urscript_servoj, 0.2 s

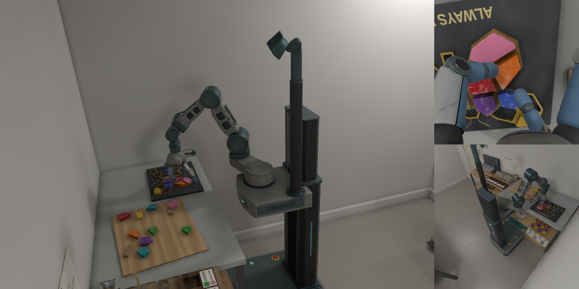R joints 71 -51 20 118 1 42 -60, 430 -278 70, 0 -1 -100, 78 63 -1, 38, tips 0 -28 158, 122 0 140, 0 29 157, -121 0 140. Torso joints 573. Base. Camera 544 1518 1042, -17 -90 -41, -97 22 -8
servoj([1.2408, -0.8866, 0.3413, 2.0669, 0.0103, 0.7357, -1.0409])
rq_move(194)
set_thumb([0.000, -0.028, 0.158])
set_index([0.122, 0.000, 0.140])
set_middle([0.000, 0.029, 0.157])
set_ring([-0.121, 0.000, 0.140])
set_torso([0.573])
set_base([0.000, 0.000, 0.0000])

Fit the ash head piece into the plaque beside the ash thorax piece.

servoj([1.2426, -0.8849, 0.3398, 2.0670, 0.0042, 0.7350, -1.0405])
rq_move(195)
set_thumb([0.000, -0.029, 0.158])
set_index([0.123, 0.000, 0.139])
set_middle([0.000, 0.029, 0.158])
set_ring([-0.122, 0.000, 0.140])
set_base([0.000, 0.000, 0.0007])
